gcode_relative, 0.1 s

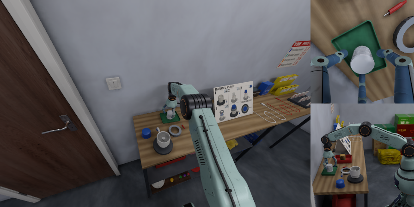R 633 -144 58, -1 1 -100, -48 88 1, 78, tips 0 -47 147, 41 23 146, -41 23 146. Base. Camera 55 183 677, 75 -25 -62, -31 -95 0

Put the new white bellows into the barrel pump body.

G91 G1 X0.3 Y0.4 Z-0.6 A0.0 B0.0 C0.0 S78.0
